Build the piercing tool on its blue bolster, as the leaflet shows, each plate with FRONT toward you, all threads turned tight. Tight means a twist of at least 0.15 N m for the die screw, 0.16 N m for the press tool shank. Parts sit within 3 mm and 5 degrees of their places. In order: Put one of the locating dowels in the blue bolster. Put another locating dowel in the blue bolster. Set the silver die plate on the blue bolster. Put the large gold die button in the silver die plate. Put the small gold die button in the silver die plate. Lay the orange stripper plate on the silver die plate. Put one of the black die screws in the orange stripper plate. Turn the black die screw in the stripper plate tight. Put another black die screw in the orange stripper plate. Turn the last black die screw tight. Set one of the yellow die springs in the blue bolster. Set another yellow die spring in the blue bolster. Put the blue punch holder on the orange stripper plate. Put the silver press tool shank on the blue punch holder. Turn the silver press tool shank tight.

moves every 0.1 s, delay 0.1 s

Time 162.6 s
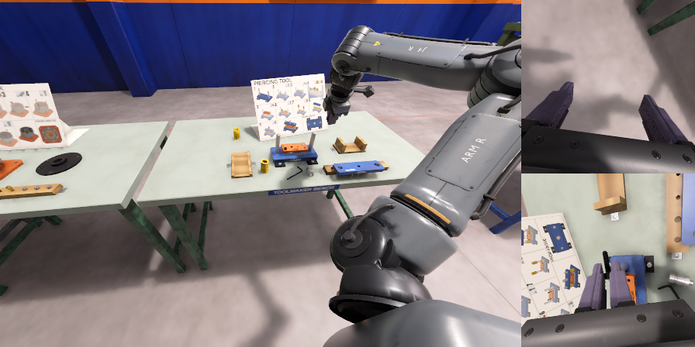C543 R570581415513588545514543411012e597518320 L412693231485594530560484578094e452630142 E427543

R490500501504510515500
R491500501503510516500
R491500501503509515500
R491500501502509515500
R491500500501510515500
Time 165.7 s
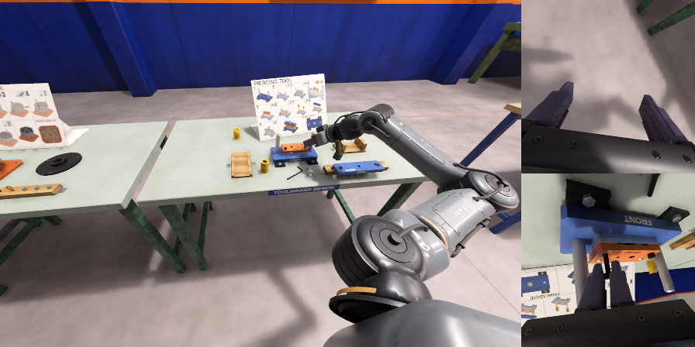C543 R551608416452567557421496439012e624578316 L412693231485594530560484578094e452630142 E427543

R500501500
hold
hold
R500502500
R500505500
R500506500
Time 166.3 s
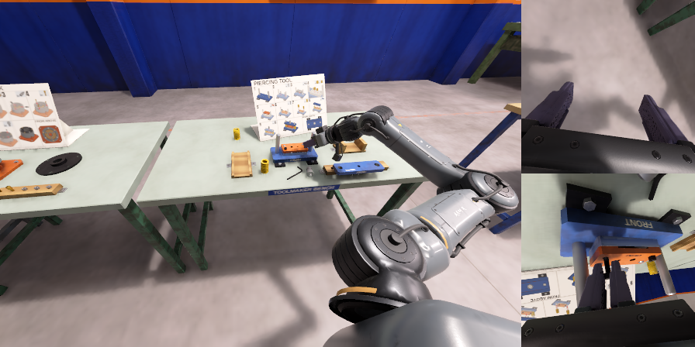C543 R551610416452567557421496439012e624578316 L412693231485594530560484578094e452630142 E427543

R500506499
hold
R500501500
R500500500499500500500
hold
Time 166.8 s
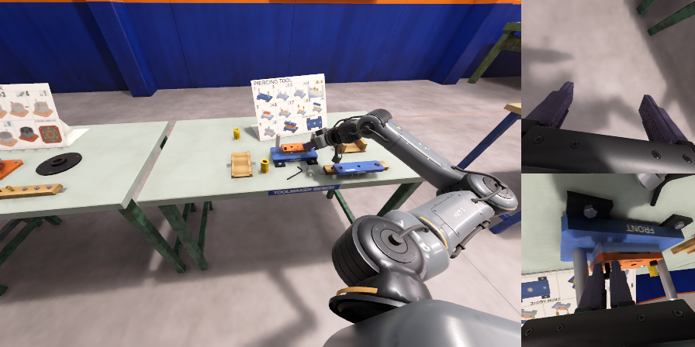C543 R551612416452567557421496439012e624579315 L412693231485594530560484578094e452630142 E427543

hold
R500500500500500500510
hold
hold
hold
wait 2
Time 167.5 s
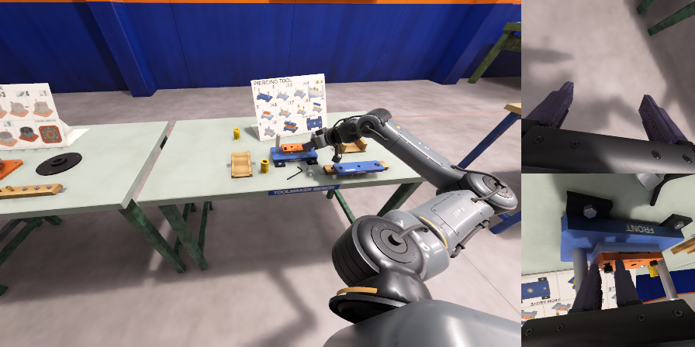C543 R551612416453567557421495439022e624579316 L412693231485594530560484578094e452630142 E427543

R500497500
R500485500
R500475500
R500482500
R500494500
hold
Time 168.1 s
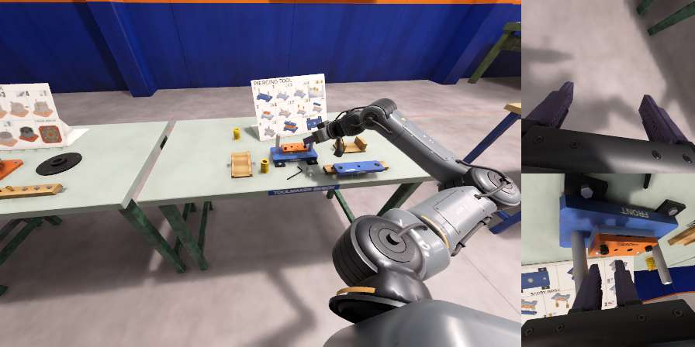C543 R551604416453567557421495439022e624575317 L412693231485594530560484578094e452630142 E427543

hold
hold
R500496501e500499500 L500496500e500496500
R500489500e500492500 L500489500e500489500
R500482500e500483500 L500482500e500482500
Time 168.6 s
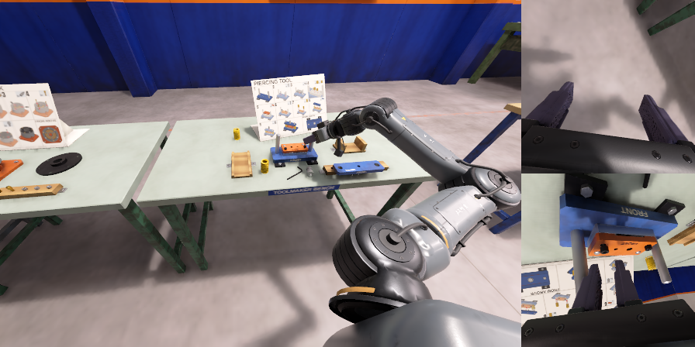C543 R551604416453567557421495439022e624576317 L412692231485594530560484578094e452630142 E427543

R500477500e500478500 L500477500e499478500
R500474500e500477501 L500474500e498477500
R500478500e500479500 L500477500e499479501
R500480500e500479500 L500479500e500480501
R500481500e500480500 L500481500e500480500
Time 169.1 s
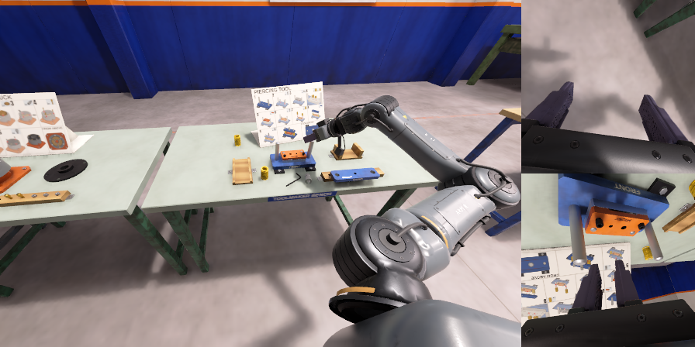C543 R551602416452567557421495439022e624575317 L412691231485594530560484578094e452629142 E427543

R500480500e500481500 L500481500e500480500
R500480500e500480500 L500480500e500480500
R500480500e500480500 L500480500e500480500
R500482500e500481499 L500482500e501481500
R500488500e501484499 L500488500e502483500
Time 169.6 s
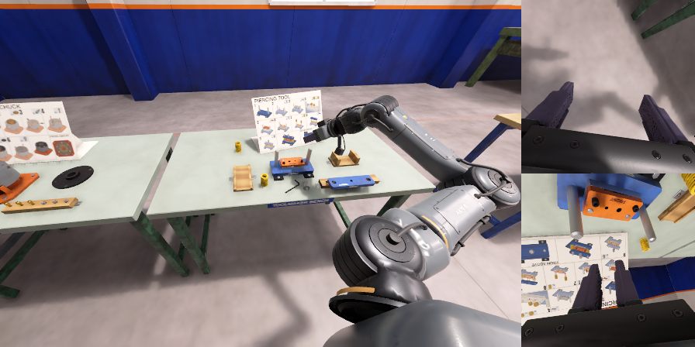C543 R551603416453567557421495439022e624574317 L412691231485594530560484578094e452628142 E427543

R500495500
hold
hold
hold
hold
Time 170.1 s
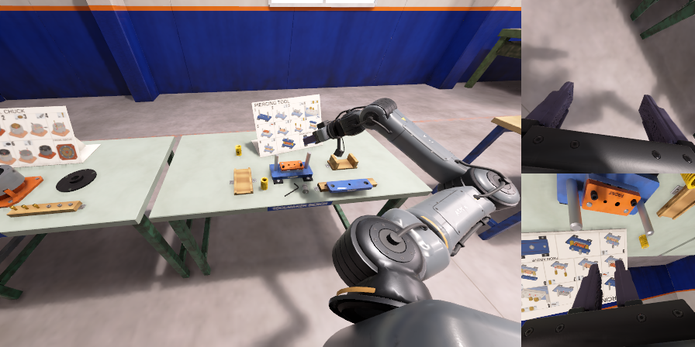C543 R551604416453567557421495439022e624576317 L412693231485594530560484578094e452630142 E427543

R500483500494500495500
R500469501488500490500
R495475507486500489500e474446533
R490492510486500489500e468448532
R492517506486500488500e469457525
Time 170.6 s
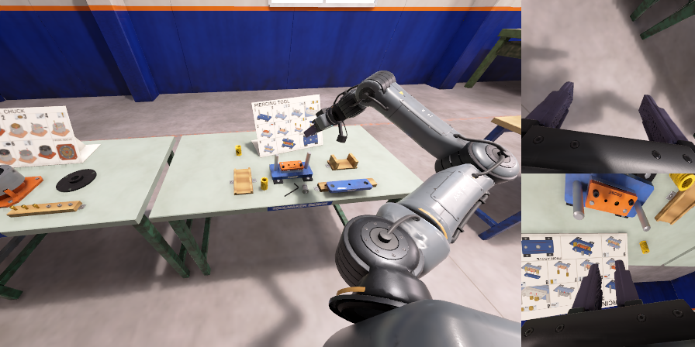C543 R550595417461579547420496440022e617560326 L412693231485594530560484578094e452630142 E427543

R498536500486500488500e471466520
R502542498486501489500e473477519
R502543497486500489500e470483522
R502543497486500489500e467489524
R503543497486500488500e465499527
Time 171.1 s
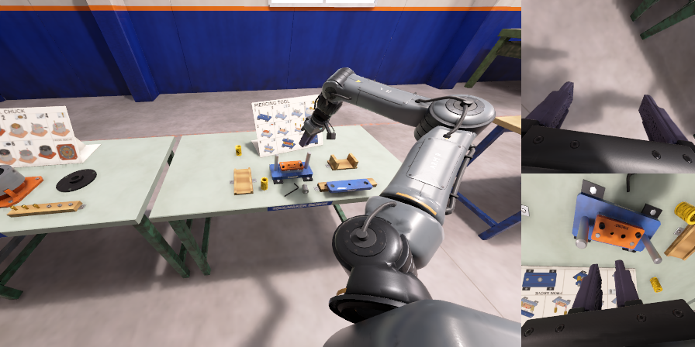C543 R549613418481595523420498441022e600543339 L412693231485594530560484578094e452630142 E427543

R502541497487500488500e462502527
R502536498488500490500e461501524
R501523498493500494500e474499514
R500510499497500497500e488498505
hold
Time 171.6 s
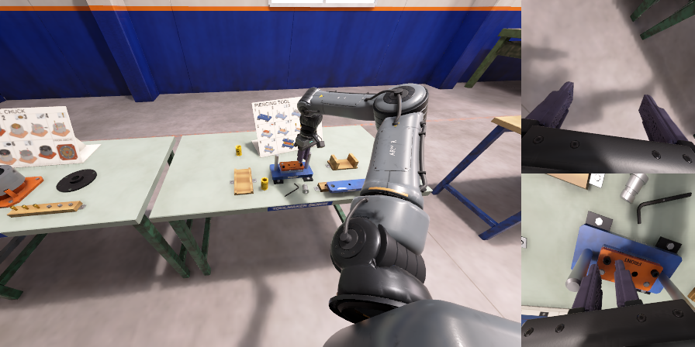C543 R550633416499600501419500441022e582543351 L412693231485594530560484578094e452630142 E427543

hold
hold
hold
R500500500500478500497
R500500500500457500500
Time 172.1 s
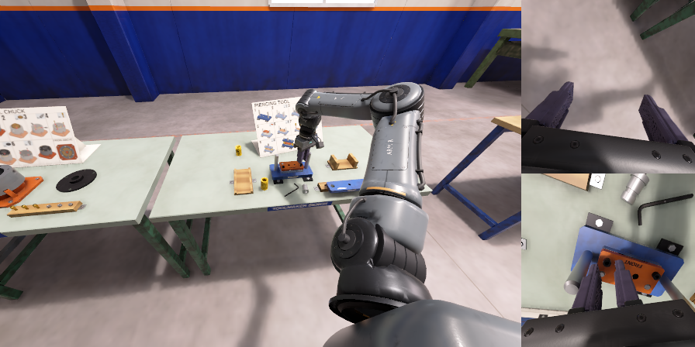C543 R550633416500600500422500437022e580542352 L412693231485594530560484578094e452630142 E427543

R500499500500450500500
R500499500500450500500
R500500501500449500500
R500500500500449500500
R500500500500450501500e489485496
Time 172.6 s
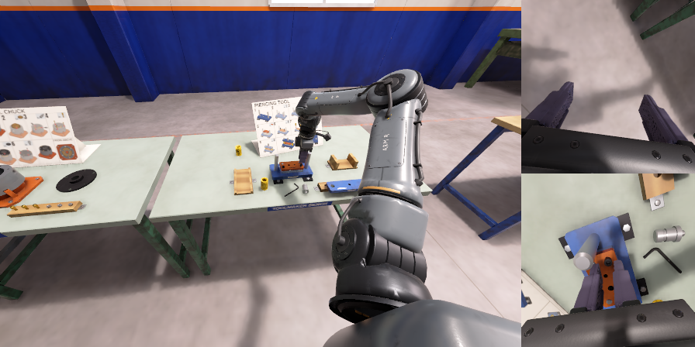C543 R550633416500600500507500400019e576536350 L412693231485594530560484578094e452630142 E427543

R501500500500450501500
R501500500500450500500
R500500500500449500500
R500500500501449500500
R500500500501450500500
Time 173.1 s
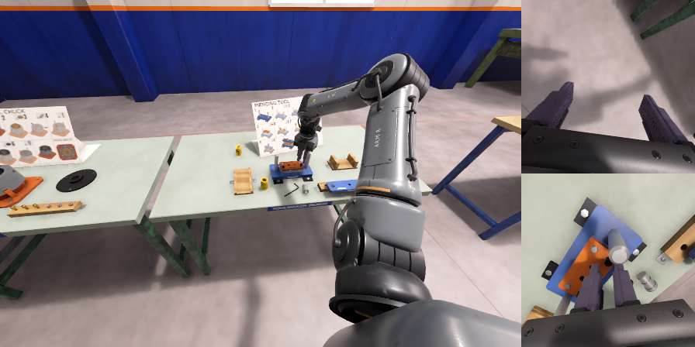C543 R550634416500600500591500459019e568527348 L412693231485594530560484578094e452630142 E427543

R500499500500450500500
R500500500500450500500
R500500500500450500500
R500500500500450500500
R500500500500449500500
